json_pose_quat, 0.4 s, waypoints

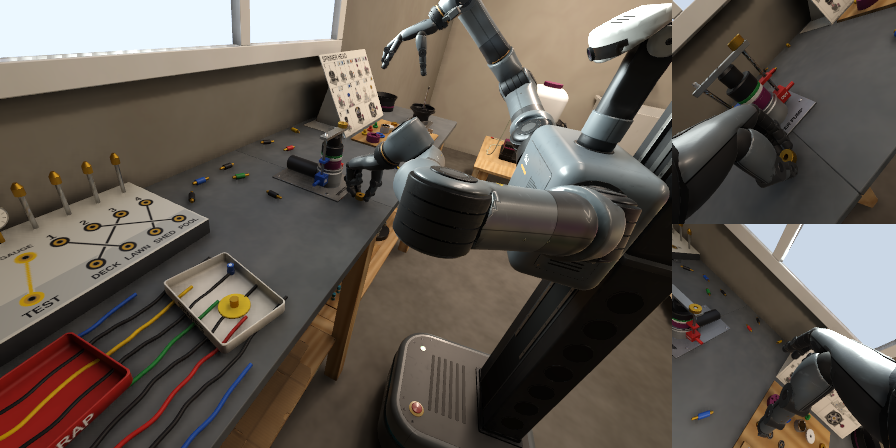R 479 -355 294, 0 0 -100, 100 0 0, 96, tips 17 -13 122, 29 106 123, 6 107 125, -18 107 121. L 482 -22 28, 2 -2 -100, -90 44 -3, 18, tips 17 -26 124, 25 -60 125, 6 -60 125, -14 -43 56. Base. Camera 365 735 442, 18 -80 -57, -94 -30 13
{"right": {"position": [0.479, -0.355, 0.294], "rotation": [0.000, -0.707, -0.707, 0.000], "gripper": 0.096, "thumb": [0.017, -0.013, 0.122], "index": [0.029, 0.106, 0.123], "middle": [0.006, 0.107, 0.125], "ring": [-0.018, 0.107, 0.121]}, "left": {"position": [0.482, -0.022, 0.028], "rotation": [0.005, -0.531, 0.847, -0.013], "gripper": 0.018, "thumb": [0.017, -0.026, 0.124], "index": [0.025, -0.060, 0.125], "middle": [0.006, -0.060, 0.125], "ring": [-0.014, -0.043, 0.056]}, "base": [0.000, 0.000, 0.000]}

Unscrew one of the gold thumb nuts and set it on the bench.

{"right": {"position": [0.479, -0.356, 0.294]}, "left": {"position": [0.482, -0.022, 0.019], "rotation": [0.002, -0.531, 0.847, -0.017], "gripper": 0.003, "thumb": [0.018, -0.040, 0.121], "index": [0.025, -0.054, 0.123], "middle": [0.006, -0.052, 0.122], "ring": [-0.013, -0.043, 0.056]}}
